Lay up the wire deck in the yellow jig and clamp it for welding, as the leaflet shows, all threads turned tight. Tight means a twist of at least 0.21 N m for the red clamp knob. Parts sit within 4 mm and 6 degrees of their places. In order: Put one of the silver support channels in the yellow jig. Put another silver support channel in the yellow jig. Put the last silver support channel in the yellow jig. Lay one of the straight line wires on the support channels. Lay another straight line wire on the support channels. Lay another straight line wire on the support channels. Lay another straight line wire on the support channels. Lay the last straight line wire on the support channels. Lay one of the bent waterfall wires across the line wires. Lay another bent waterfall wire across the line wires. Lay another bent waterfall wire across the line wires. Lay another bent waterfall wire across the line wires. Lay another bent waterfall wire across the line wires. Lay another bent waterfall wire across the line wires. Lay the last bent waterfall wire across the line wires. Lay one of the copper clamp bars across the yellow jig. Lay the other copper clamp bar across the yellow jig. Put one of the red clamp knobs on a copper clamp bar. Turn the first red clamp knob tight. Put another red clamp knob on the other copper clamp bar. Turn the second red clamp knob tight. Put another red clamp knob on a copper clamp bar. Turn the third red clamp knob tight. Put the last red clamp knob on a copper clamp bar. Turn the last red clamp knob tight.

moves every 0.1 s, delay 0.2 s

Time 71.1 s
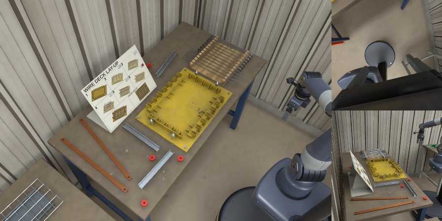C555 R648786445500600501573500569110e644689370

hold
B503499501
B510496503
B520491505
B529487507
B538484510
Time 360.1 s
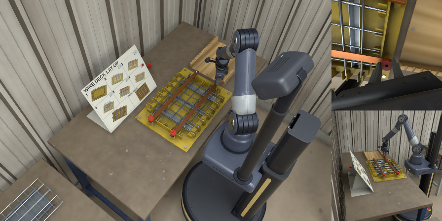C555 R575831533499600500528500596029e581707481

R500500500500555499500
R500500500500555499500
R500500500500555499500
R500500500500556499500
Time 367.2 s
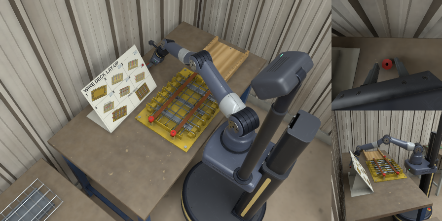C555 R470841581446583516529500596046e541760504

R500500499500500500460
R500499500500500500463
hold
hold
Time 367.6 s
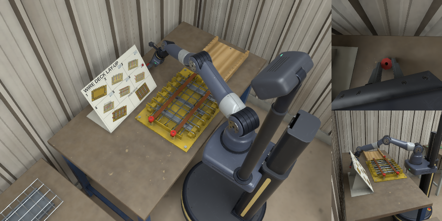C555 R470843581446583516529500596029e540762504

hold
R501499499
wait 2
R501493499
R501486499
R502478499501497499500
R505472498501492497500
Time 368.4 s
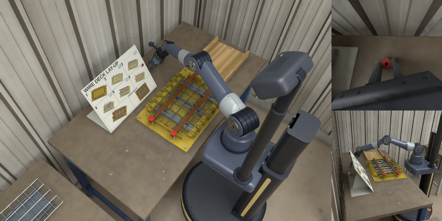C555 R470842581446583516528500596029e541761504

R513464496501487495500
R523460492501482493500
R535464489501477492500
R544473486500473492500
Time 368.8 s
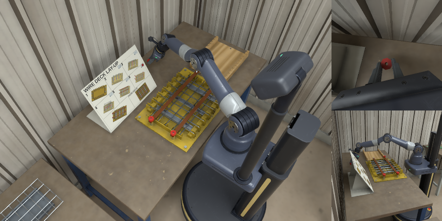C555 R472830580448585511518498598029e542755503

R547482485499471493500
R547489484499471495500
R546495484498471496500
R546497484497470497500
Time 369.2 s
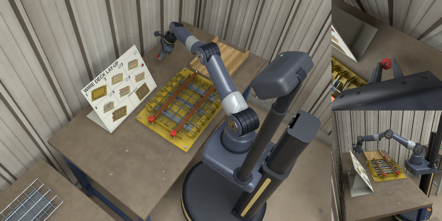C555 R490818574457590494479496598029e550746504

R546499485496470499500
R547500484496470501500
R548501483495471502500
R551501483494472503500
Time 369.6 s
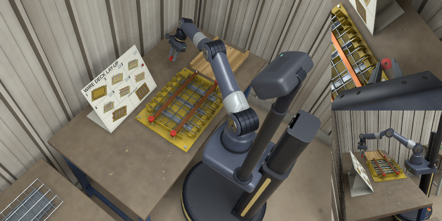C555 R509816568468591474439501579029e556744506

R552503483493474504500
R551504483493476505500
R544506484495481504500
R533509488496487503500
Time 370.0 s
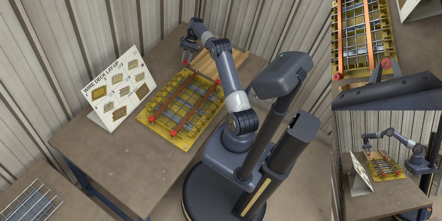C555 R531817560478587456412502547029e564743508

R520512493498492501500
R509513496499496501500
R503508498
hold
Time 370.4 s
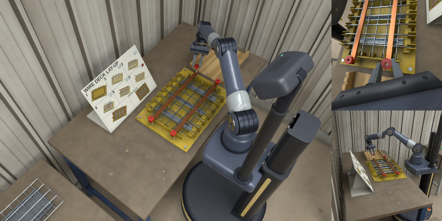C555 R545821555485583447404500527029e569743509

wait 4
R500500499
hold
hold
R500499499
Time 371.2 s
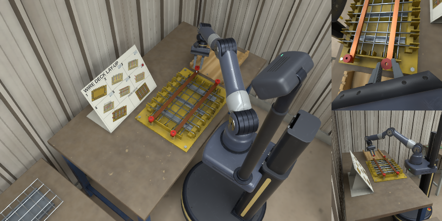C555 R546824555485583447403499526029e569744509

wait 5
R500502499
R500505499
R500507499
R500507499
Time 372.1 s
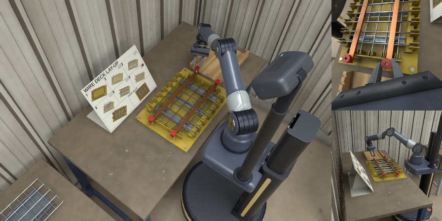C555 R546825555485583447403499526029e569745510

R500506499
R500505499501500499500
R500503499
R500501499
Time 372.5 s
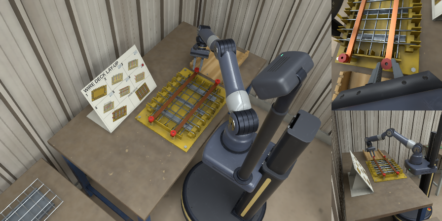C555 R546828555485583447403499526029e569746510

hold
hold
R500501499500500500510
hold
hold
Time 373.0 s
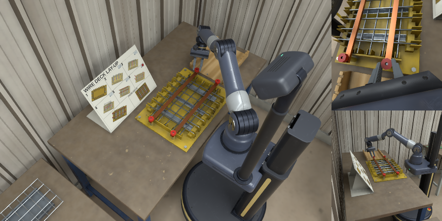C555 R546828555485583447403500526029e569747510

hold
R500499499502500500500
R501499499505500499500
R501499499509500498500
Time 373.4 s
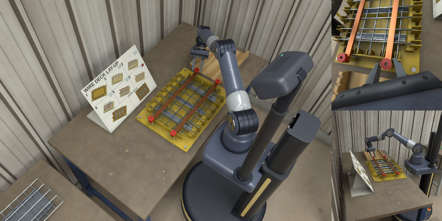C555 R545829555485584447403500526039e569747510

R500499499513500497500
R500499499515500497500
R501499500515500496500
R501500500515500496500
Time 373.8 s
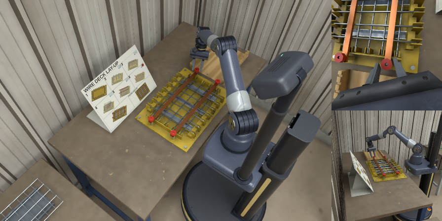C555 R545829555489591460403499526039e568739506

R500500500515500496500
R500499499515500496500
R500499499516500497500
R501499499514500497500
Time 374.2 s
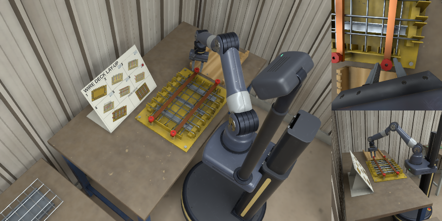C555 R545829555495598482403500526039e567727499

R501499500511500497500
R500500500506500498461
hold
R500499499501500500500
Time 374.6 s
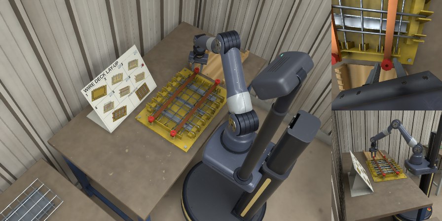C555 R546829555499600500404499526038e566720492

hold
hold
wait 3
R500499500500519500500
R500499500500538500500
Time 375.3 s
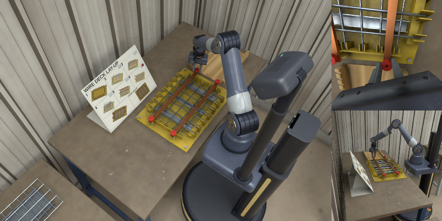C555 R546829555500600501404500526029e565719492

R501499500501549500500
R501499500501554500500
R501499500500556500500
R501499499500557500500
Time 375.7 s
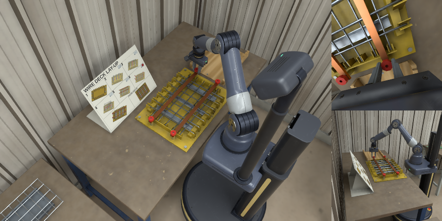C555 R545829555500600501434499576029e565719492

R501499499501557500500
R501499499501557500500
R501499498501558500500
R501499498501556500500
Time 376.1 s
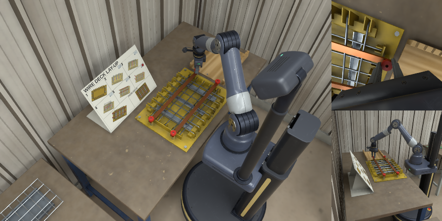C555 R545829556500600501515499599029e565719492

R501499498501557500500
R501499498500557500500
R501499498500557500500
R501499497500557500500
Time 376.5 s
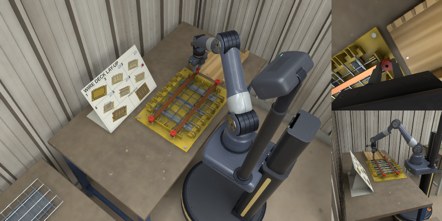C555 R545830556499600501585500553029e565719492

R500499497500558500500
R500499497500557500500
R500499497500557500500
R500499497500556500500
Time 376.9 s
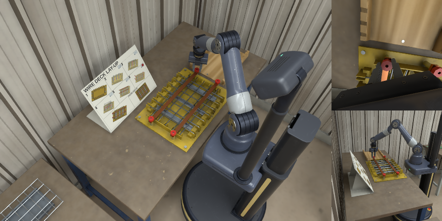C555 R546830556499600501595501469029e565719492

R499499497500558500500
R499499498500558500500
R499499498500556500500
R499499498500558500500
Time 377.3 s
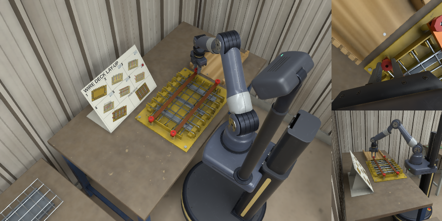C555 R546830556500600501538501408029e566719492

R499499498500556500500
R499499499500555500500
R499499499500548500500
R499499499501538500500
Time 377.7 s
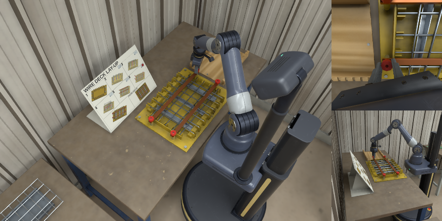C555 R546830555500600501455501411029e566719492

R499499499501526500500
R499499499500515500510
R499499500500507500500
hold
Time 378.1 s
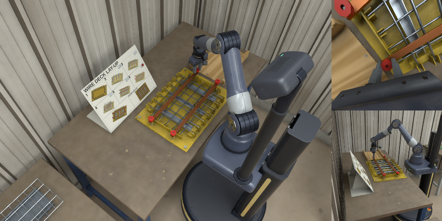C555 R546830555500600501417500444029e565719492

hold
hold
hold
R500500499500481500500
R500500499500461500500
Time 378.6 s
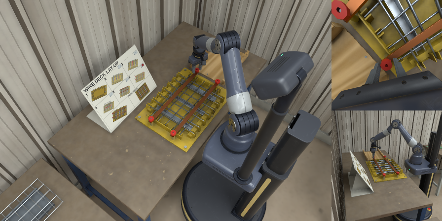C555 R545830556500600501415500447039e565719492

R500500500500450500500
R501499500500445500500
R501499499500443500500
R500499499500442500500
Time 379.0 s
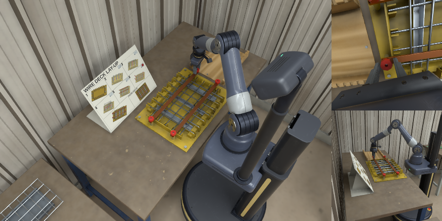C555 R545830556500600501459501409039e565720492

R500499499500442500500
R501499500500443500500
R501500500500443500500
R500500499500443500500
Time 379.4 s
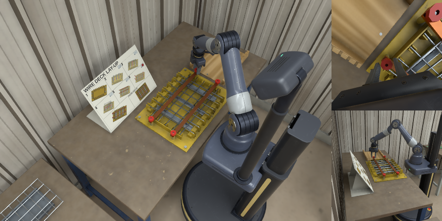C555 R545830555500600501544501410039e565719492

R500499499500442500500
R500499499500443500500
R501499499500442500500
R501499499500442500500
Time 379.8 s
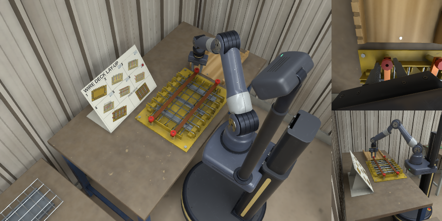C555 R545830556500600501597501476039e565719492

R500499500500442500500
R500499500500442499500
R500500499500443499500
R501500499500442500500
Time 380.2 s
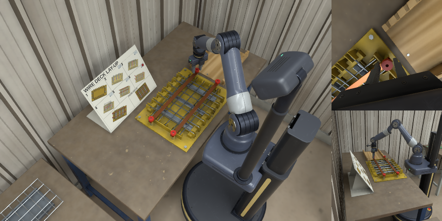C555 R545830556499600501581500559039e565719492

R501499499500443500500
R501499499500443500500
R500499499500442500500
R500500500500442500500
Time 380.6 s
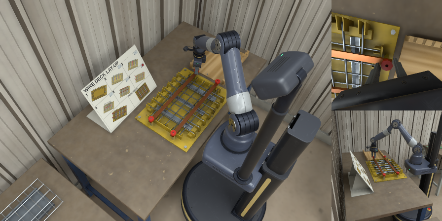C555 R545830556500600501507499600039e565719492

R500499500500443500500
R500499499500443500500
R501499499501447500500
R501500499501454500461
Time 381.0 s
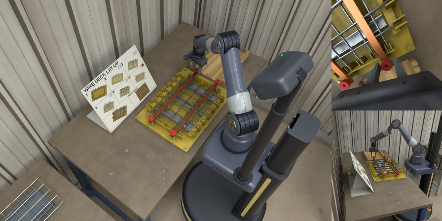C555 R545830556499600501428499569039e565720492

R500500499500473500500
R500499499
R500499500
hold
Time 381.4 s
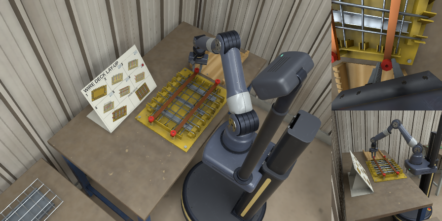C555 R546830555499600501402499521029e565719492

hold
R500499500500519500500
R500499500500539500500
R500499500500551500500
R500499500500555500500
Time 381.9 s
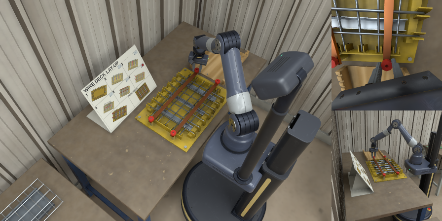C555 R546830555499600501408499540029e565719492

R500499500500556500500
R500499500500556500500
R500499500500558500500
R500499499500559500500
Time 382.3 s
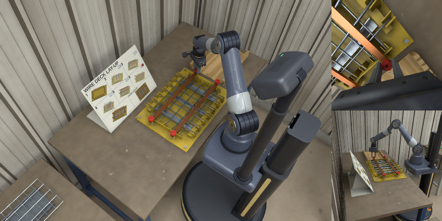C555 R545830556500600501467499594029e565720492

R500499499500558500500
R500499499500557500500
R500499499500558500500
R500499499501558501500
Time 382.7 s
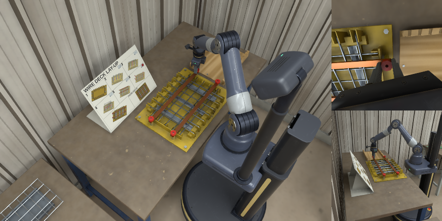C555 R545830556500600501552499585029e565720492

R500499499501557501500
R500499498500557500500
R500499498500557500500
R500499498500558501500
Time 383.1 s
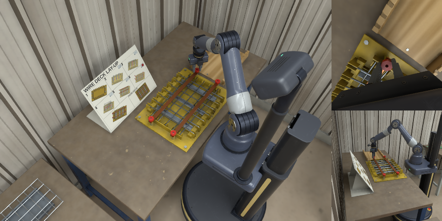C555 R546830556500600501599500515029e565720492

R499499498500558501500
R499499498500557500500
R499499498501557500500
R499499499501558501500
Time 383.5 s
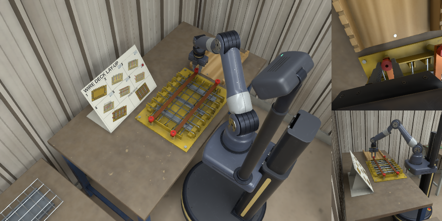C555 R546830556500600501575501434029e565720492

R499499499501558501500
R499499499501558500500
R499499499501558500500
R498499499501556500500
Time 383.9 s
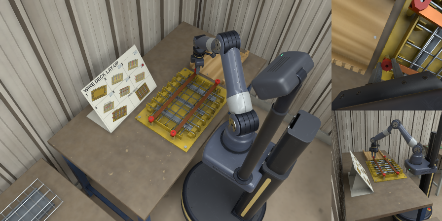C555 R546830556500600501497501400029e565720492

R499499500501549500500
R499499500501538500500
R499499500501526500500
R499499500501516500510
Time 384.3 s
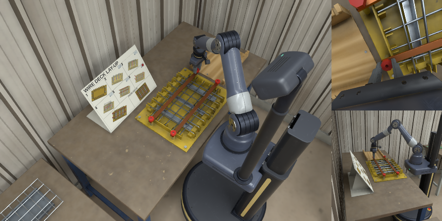C555 R546830555500600501428500431029e565720492

R499499500501507500509
hold
hold
hold
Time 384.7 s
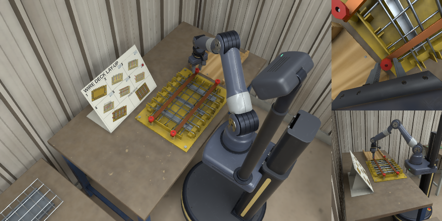C555 R545830556500600501415500448038e565720492

hold
R501500499500481500500
R501500499500461500500
R501500499500450500500
R501499499500444500500
R500499499500442500500
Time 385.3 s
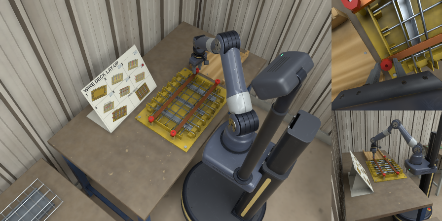C555 R546830556500600501433501426038e565720492

R500499499500443500500
R500499499500442500500
R501499500500443500500
R501500500500442500500
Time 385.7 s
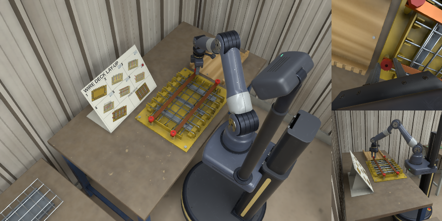C555 R546830555499600501514501401038e565719492

R500500499500443499500
R500499499500442499500
R500499499500442500500
R501499500500441500500
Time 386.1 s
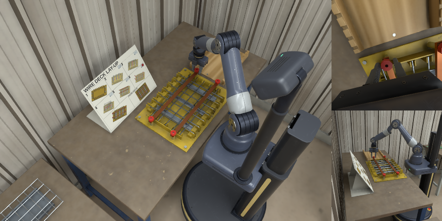C555 R546830556500600501585501447038e565720492

R501499499500441500500
R501499499500442500500
R500500499500442500500
R500500500500442500500
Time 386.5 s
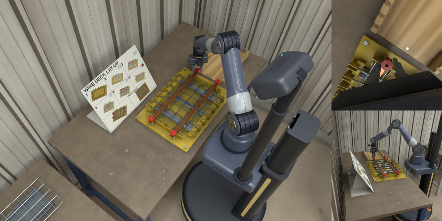C555 R546830555499600501595500531038e565719492

R500499500500442499500
R501499499500442499500
R500499499500442500500
R501500499500442500500
